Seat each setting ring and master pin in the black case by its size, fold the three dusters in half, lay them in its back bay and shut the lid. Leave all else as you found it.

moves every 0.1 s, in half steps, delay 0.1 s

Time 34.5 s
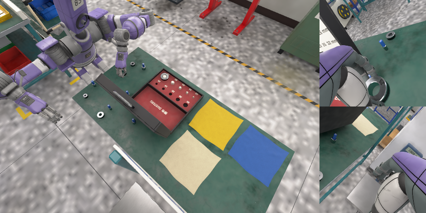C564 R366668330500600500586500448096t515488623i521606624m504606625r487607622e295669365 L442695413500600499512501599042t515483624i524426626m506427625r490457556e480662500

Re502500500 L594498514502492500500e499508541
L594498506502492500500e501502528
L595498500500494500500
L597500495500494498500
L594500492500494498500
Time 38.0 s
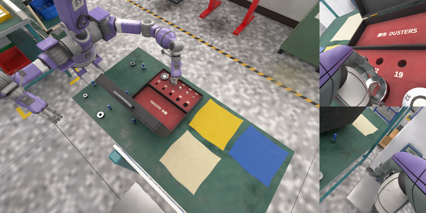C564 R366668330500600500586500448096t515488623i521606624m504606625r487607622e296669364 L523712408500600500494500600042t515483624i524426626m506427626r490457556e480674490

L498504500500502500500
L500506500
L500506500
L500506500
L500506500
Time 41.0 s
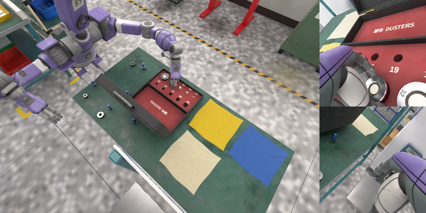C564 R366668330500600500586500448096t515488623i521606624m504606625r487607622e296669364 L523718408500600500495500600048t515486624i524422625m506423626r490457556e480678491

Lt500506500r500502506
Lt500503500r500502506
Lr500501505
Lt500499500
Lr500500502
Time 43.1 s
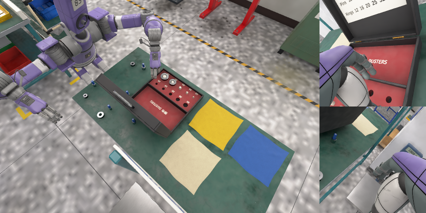C564 R366668330500600500586500448096t515488623i521606624m504606625r487607622e296669365 L488695412501600500496500600063t515492624i524414625m506414626r490460566e480668505

L408500508
L408500508
L405502504500502500500
L407502500
L410502493500502502500
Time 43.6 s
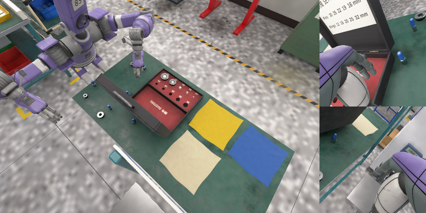C564 R366668330500600500586500448096t515488623i521606624m504606625r487607622e296669364 L460695413501600500497500600063t515492624i524414625m506414626r490460566e480665507

L408502485
L412502475500502502500e497480448
L415500464e493472436
L417502456500504500500
L422502449
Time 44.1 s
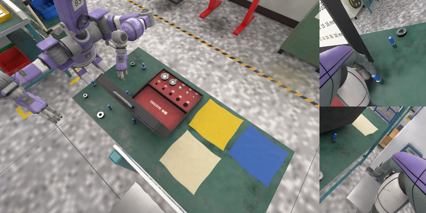C564 R366668330500600500586500448096t515488623i521606624m504606625r487607622e296670364 L436696406500600500499500600063t515492624i524414625m506414626r490460566e478660491

L427502442
L432502437500502500500
L434502434e465484415
L436502434498502500500e460484420
L435502432498504500500
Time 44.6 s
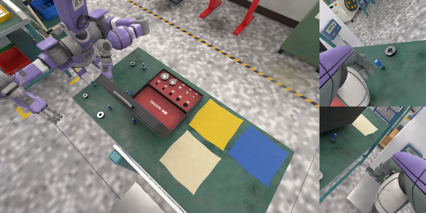C564 R366668330500600500586500448096t515488623i521606624m504606625r487607622e296669364 L419696390500600501501499600063t515492624i524414625m506414626r490460566e472657472

L437504430
L444504424
L456506420498502500500
L471508416e447506440
L485508413e447492452
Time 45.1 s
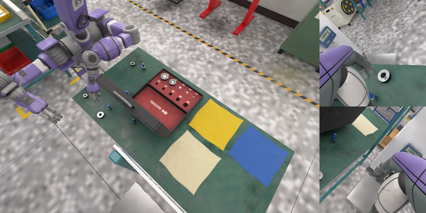C564 R366668330500600500586500448096t515488623i521606624m504606625r487607622e296669364 L404698370500600501503499600063t515492624i524414625m506414626r490460566e458656451

L497508421e450490460
L504506432e457500465
L509504448e469508473
L508504464e481508485
L505502481
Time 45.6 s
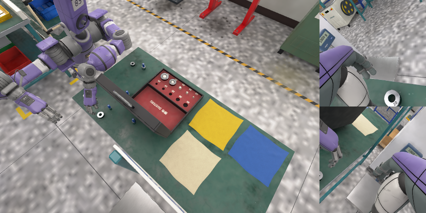C564 R366668330500600500586500448096t515488623i521606624m504606625r487607622e296669364 L404699351500600501503499600063t515492624i524414625m506414626r490460566e446656440

L501500494
hold
L500500500500500500500
hold
L500500500
hold
L500510500
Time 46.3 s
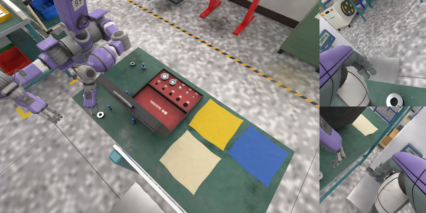C564 R366668330500600500586500448096t515488623i521606624m504606625r487607622e296669364 L404700350500600500503500600063t515492624i524414625m506414626r490460566e444657438

L500522500
L500532500
L500540502
L500546502
L500550500
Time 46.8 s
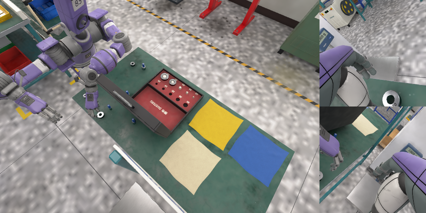C564 R366668330500600500586500448096t515488623i521606624m504606625r487607622e296669364 L404707350500600500503500600063t515492624i524414625m506414626r490460566e446661438

L500554500
L498552500
L500546500e506538501
L500540500498500500500e504536497
L500530500e502524498
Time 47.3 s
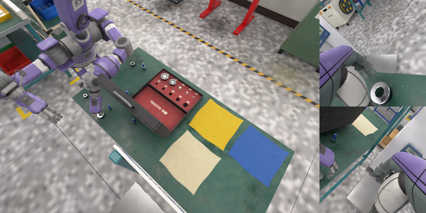C564 R366668330500600500586500448096t515488623i521606624m504606625r487607622e296669364 L404720350500600500503500600063t515492624i524414625m506414626r490460566e447669437

L500522500
L500510500
hold
hold
Lt500494500i500505500m500506500
Lt500489500i500511500m500511500
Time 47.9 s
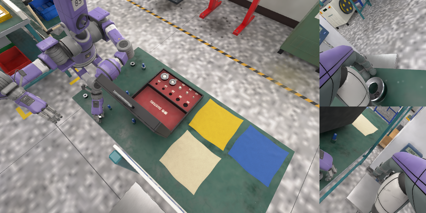C564 R366668330500600500586500448096t515488623i521606624m504606625r487607622e296669364 L404725350500600500503500600063t515492624i524414625m506414626r490460566e447672437

Lt500488500i500512500m500512500
Lt500489500i500512500m500511500
Lt500497500i500505500m500506500
Lt500502500i500501500m500501500
Lt501494499i499504499m500504498r500500499
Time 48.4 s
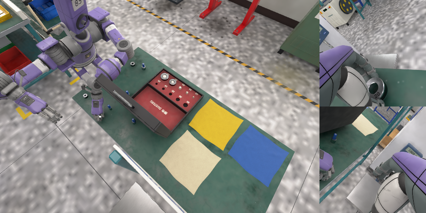C564 R366668330500600500586500448096t515488623i521606624m504606625r487607622e296669364 L404725350500600500503500600038t515481625i524427626m506428626r490460566e447672437

Lt502485497i499507498m500507497r500500497
Lt502480495i499510497m499510496
Li499510498r500500497
Lt501481496i499512498m500510497r500500497
hold
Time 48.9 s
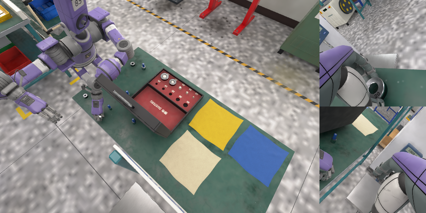C564 R366668330500600500586500448096t515488623i521606624m504606625r487607622e296669364 L404725350500600500503500600035t515479624i524428625m506429625r490460563e447672437

Lr500500497
Li498511498r500499497
hold
Lt502480495r500499497
hold
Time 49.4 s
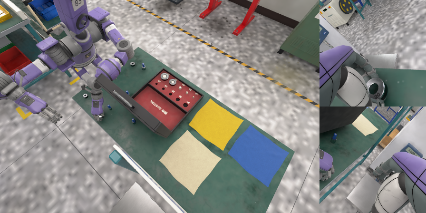C564 R366668330500600500586500448096t515488623i521606624m504606625r487607622e296669364 L404725350500600500503500600035t515479624i524429626m507430625r490459558e447672437

hold
L500482500r500499499
L500462500
L500442500
L500428500
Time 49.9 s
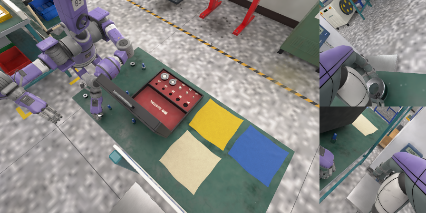C564 R366668330500600500586500448096t515488623i521606624m504606625r487607622e296669364 L404719350500600500503500600035t515479624i524429626m507430625r490458556e447671438

L499418504e497456505
L496416515e499448508
L497430541
L497450567e535454541
L500472583e545460551
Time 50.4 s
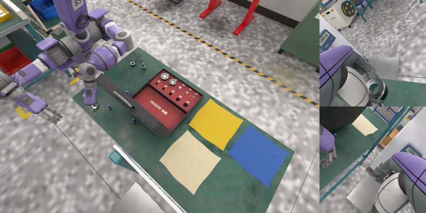C564 R366668330500600500586500448096t515488623i521606624m504606625r487607622e296669364 L403698358500600499503501600035t515479624i524429626m507430625r490458556e450657443

L507488588502498500500
L524494589
L539496583502496502500
L550498577502496502500
L557498571502496500500e549498575
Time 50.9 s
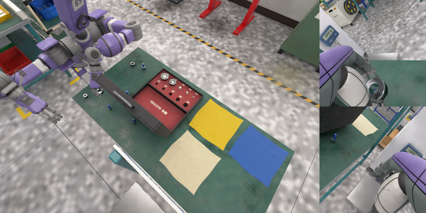C564 R366668330500600500586500448096t515488623i521606624m504606625r487607622e296669364 L409696379500600500501500600035t515479624i524429626m507430625r490458556e462653456

L562498566502496500500e544500576
L564498566502496500500e542508580
L566500566502496500500e539512585
L568498565502494500500e533512588
L569498559502494500500e527514587
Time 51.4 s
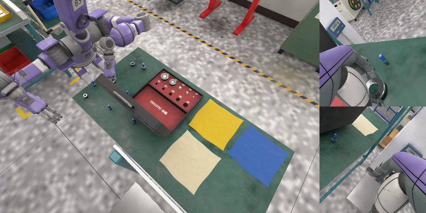C564 R366668330500600500586500448096t515488623i521606624m504606625r487607622e296669364 L427696398500600500497500600035t515479624i524429626m507430625r490458556e474655478

L574498554500494500500e521516588
L579498545500492500500e516518580
L584498538502492500500i499511497m499509498r500499500e510518571
L586500526502492500500e506516558
L590502517502490500500e502512544
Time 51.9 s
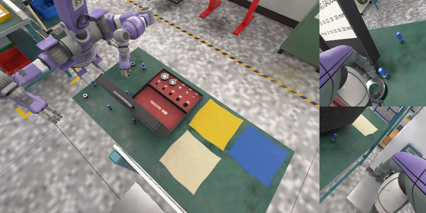C564 R366668330500600500586500448096t515488623i521606624m504606625r487607622e296669364 L448696411500600500490500600035t515479624i524429626m506430625r490457556e479660500

L592500504500488500500
L591500496500488500500
L589500489500490500500
L591502484500490498500
L592502482500488498500
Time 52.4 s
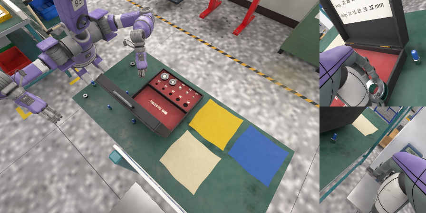C564 R366668330500600500586500448096t515488623i521606624m504606625r487607622e296670364 L473696410499600500480499598035t515479624i524429625m506430625r490457556e480663507

L588500483500488498500e501500484
L589502485500488500500e501498480
L591502484500488500500e500498478
L591504484500490498500
L590500482500488498500
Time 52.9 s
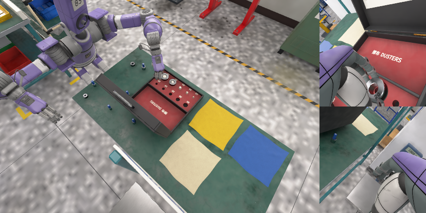C564 R366668330500600500586500448096t515488623i521606624m504606625r487607622e296669364 L498697406499600501470499595035t515479624i524429625m506430625r490457556e480664502

L590500482500488498500
L588500483500488498500
L590502482500488498500
L586502483500490498500
L578500484500490498500
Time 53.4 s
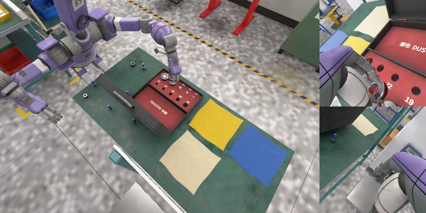C564 R366668330500600500586500448096t515488623i521606624m504606625r487607622e296669364 L523698402499600501460499592035t515479624i524429625m506430625r490457556e479665488

L567500486500492498500
L549498488500494498500
L533498490500496498500
L517498495
L504500497500498498500
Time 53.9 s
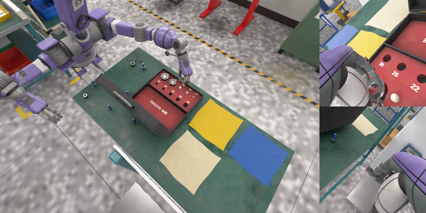C564 R366668330500600500586500448096t515488623i521606624m504606625r487607622e296669364 L537698399499600500455499589035t515479624i524429625m506430625r490457556e470663465

hold
L500498500
hold
hold
hold
hold
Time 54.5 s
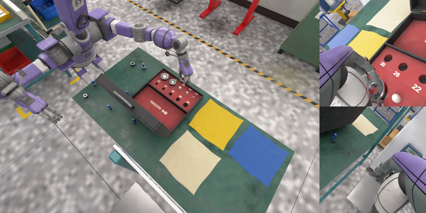C564 R366668330500600500586500448096t515488623i521606624m504606625r487607622e296669364 L537698399500600500454500589035t515479624i524429625m506430625r490457556e469663463

L493526493500508500500
L488552490500514500500
L491566493500510500500
L495562497
L498536498498502500500
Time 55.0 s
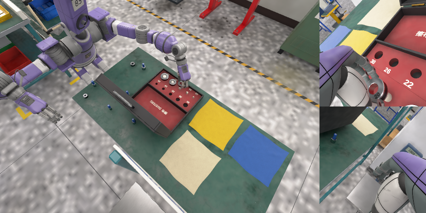C564 R366668330500600500586500448096t515488623i521606624m504606625r487607622e296669364 L535709397500600501460499592035t515479624i524429625m506430625r490457556e473669468

L498510498
L498500500
hold
hold
hold
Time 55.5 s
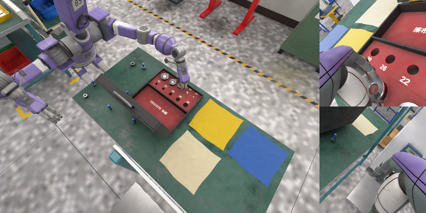C564 R366668330500600500586500448096t515488623i521606624m504606625r487607622e296669364 L535712397500600500461500592035t515479624i524429625m506430625r490457556e474672470

L500502500
L500504502502500502500
L500506502
L500506498500500500500
L500508500
L500506500
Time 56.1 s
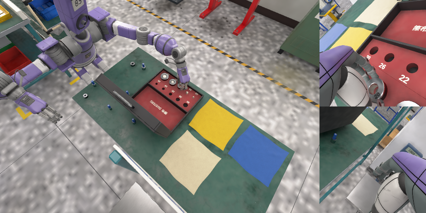C564 R366668330500600500586500448096t515488623i521606624m504606625r487607622e296669364 L535714397500600501461499592035t515479624i524429625m506430625r490457556e474673469

L500506500
L500506498
L500506500
L498506500
L500506500
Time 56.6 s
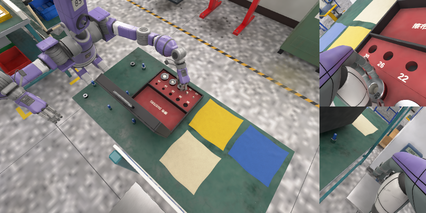C564 R366668330500600500586500448096t515488623i521606624m504606625r487607622e296669364 L535716397500600500461499592035t515479624i524429625m506430625r490457556e474674469

L500506500
L500508500
L500508500
L500506500
L500506500
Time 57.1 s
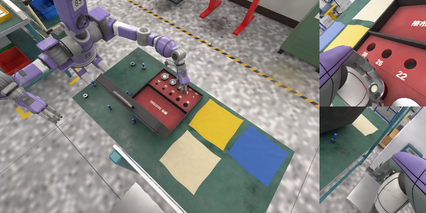C564 R366668330500600500586500448096t515488623i521606624m504606625r487607622e296669364 L535718397500600500461499592035t515479624i524429625m506430625r490457556e474675470

Lt501480495i498511497m501508497
L500500500
hold
hold
hold
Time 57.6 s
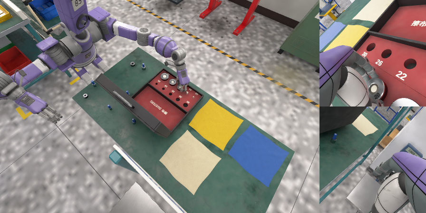C564 R366668330500600500586500448096t515488623i521606624m504606625r487607622e296669364 L535718397500600500461500592035t514480624i524429625m507430625r490457556e474675470

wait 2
Lt502486498i498508499m500505499
Lt501496500i500502500m500502500
Lt500501500i500499500m500499500
Lt500501500i500499500m500499500
Lt500501500i500498500m500498500
Lt500502500i500498500m500497500
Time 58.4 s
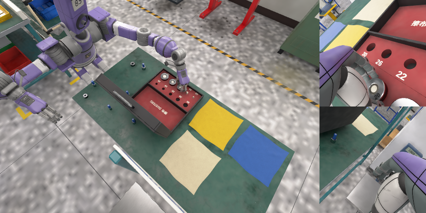C564 R366668330500600500586500448096t515488623i521606624m504606625r487607622e296669364 L535718397500600500461499592039t514482624i524428625m507428625r490457556e474675470

Lt500506500i500494500m500492500r500501502
Lt501506500i500494500r500501505
Lt501503500i500495500r500501505
Lr500501505
Lm499499500r500501505
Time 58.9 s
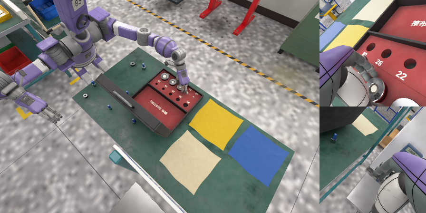C564 R366668330500600500586500448096t515488623i521606624m504606625r487607622e296669364 L535718397500600500461499592051t514487624i524421625m507420626r490458561e474675470

Lr500501504
L500496502r500501503
L498482502
L499462504
L497444507
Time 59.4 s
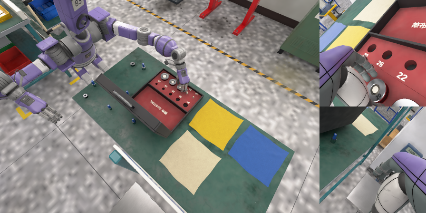C564 R366668330500600500586500448096t515488623i521606624m504606625r487607622e296669364 L535714398500600500461500592052t515487624i524420625m506420626r490460566e474673470

L493432507
L479426510500502500500
L464430514500506500500
L442452518500512500500
L422478520500514500500e522500581
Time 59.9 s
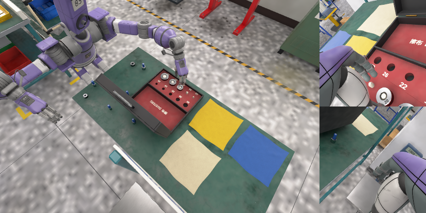C564 R366668330500600500586500448096t515488623i521606624m504606625r487607622e296669364 L527697401500600500465500594052t515487624i524420625m506420626r490460566e477667481

L412494521500516502500e516504580
L410500522500518502500
L410500520500518502500
L410502520500518502500
L410502520500518502500
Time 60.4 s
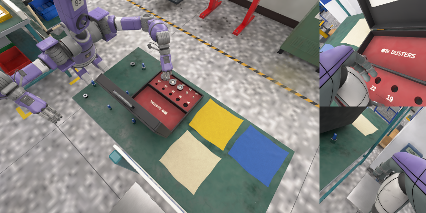C564 R366668330500600500586500448096t515488623i521606624m504606625r487607622e296669364 L506695406501600500478500598052t515487624i524420625m506420626r490460566e480668496

L408502520500520502500
L408500520500518502500e500498533
L410500520500518502500e499496529
L410500520500518502500e498496525
L412502519500518502500
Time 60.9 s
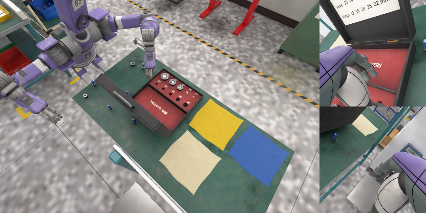C564 R366668330500600500586500448096t515488623i521606624m504606625r487607622e296669364 L481696412501600500495500600052t515487624i524420625m506420626r490460566e480669506

L414500517500518502500
L411502515500518502500
L409498514500518502500
L411500511500518502500
L408500506500520502500
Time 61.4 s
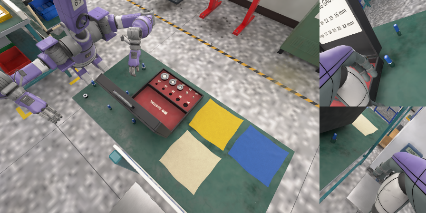C564 R366668330500600500586500448096t515488623i521606624m504606625r487607622e295669365 L454696417501600500514500599052t515487624i524420625m506420626r490460566e480669508

L411500501500520502500e501490473
L409500500500520500500e500486467
L410500497500520500500e499486460
L412498493500518502500
L411502489500518502500
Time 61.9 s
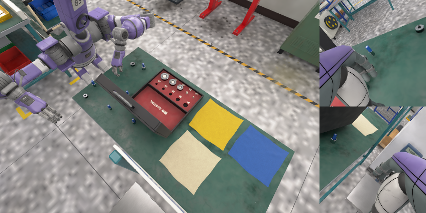C564 R366668330500600500586500448096t515488623i521606624m504606625r487607622e296669364 L432696416501600500530500595052t515487624i524420625m506420626r490460566e480666501

L410500485500520500500
L412500485500520500500
L410500485500520502500
L410500485500520502500e474484423
L412500485500520500500e471480428
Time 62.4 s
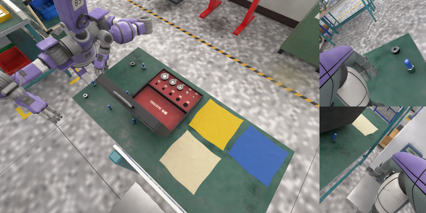C564 R366668330500600500586500448096t515488623i521606624m504606625r487607622e296669364 L407696412500600500547500588052t515487624i524420625m506420626r490460566e477663481

L414500484500520500500e465480427
L423498487498516502500
L437500491498514502500
L454500492500510500500
L466500494500508500500
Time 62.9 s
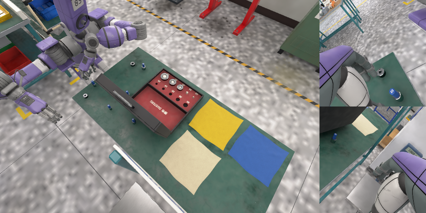C564 R366668330500600500586500448096t515488623i521606624m504606625r487607622e296669364 L386696409500600500561500580052t515487624i524420625m506420626r490460566e468658463

L483500497
hold
hold
hold
L500510500t500496500i500503500m500504500
L500524500t500491500i500509500m500509500
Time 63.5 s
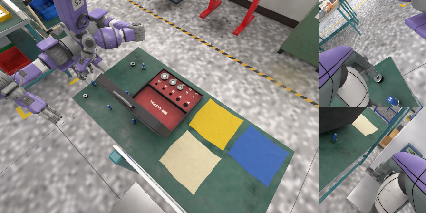C564 R366668330500600500586500448096t515488623i521606624m504606625r487607622e296669364 L383696408500600500562500578052t515487624i524420625m506420626r490460566e466658459

L500536502t501497500i500501500m500501500
L500542502t501491499i499504500m500504499r500500499
L500550500t500497500i500504500m500504500r500500501
L500554500t500496500
L500550500t500501500i500501500m500501500r500500501
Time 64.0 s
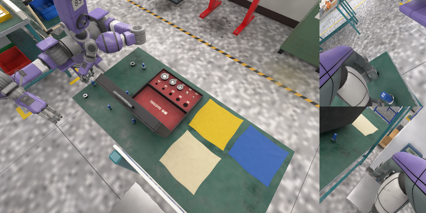C564 R366668330500600500586500448096t515488623i521606624m504606625r487607622e296669364 L383707408500600500562500578034t515478624i524428625m506428625r490460566e467666458

L500544500t500492499i499504499m500503499r500500499e506524501
L500532500t500499500i500501500m500502500r500500499e504514501
L500522500t500496499i500503499m500503499
L500512500t501490498i500506499m500506499r500500497
Lt500501500i500499500m501500500r500500501
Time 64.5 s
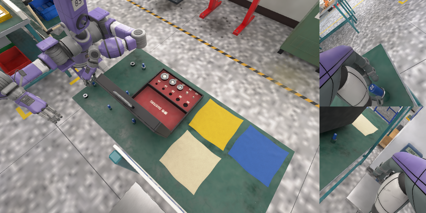C564 R366668330500600500586500448096t515488623i521606624m504606625r487607622e296669364 L383716408500600500562500578028t515474624i524431625m506431625r490460566e467670458

Li500498501m500498501r500500501
hold
Lt500500501i500502501m500502501
Lt500497501i500505500m500505500
Lt500496501i500506500m500505500
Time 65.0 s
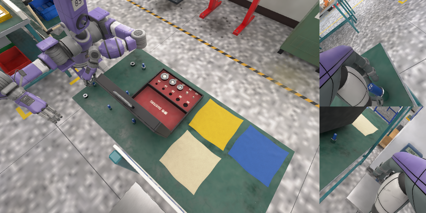C564 R366668330500600500586500448096t515488623i521606624m504606625r487607622e296669364 L383717408500600500562500578028t515474624i524431626m506431626r490460566e467670458

Lt500495500i500506500m500506500
Lt500495500i500506500m500505500
Lt500494500i500506500m500506500
Lt500495500i500506500m500506500
Lt500494500i500506500m500506500
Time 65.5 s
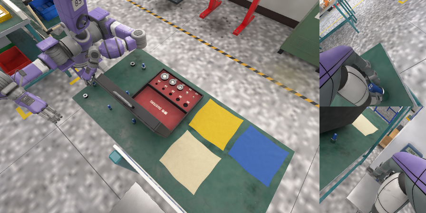C564 R366668330500600500586500448096t515488623i521606624m504606625r487607622e296669364 L383717408500600500562500578012t515467625i524441626m506440626r490460566e467670458

Lt500498499i500502499m500501499
Lt500491497i499504498m500503498r500500499
Lt501484494i498506497m500506496r500500497
Lt502481493i498509497m499508496
Lm499509496r500500497
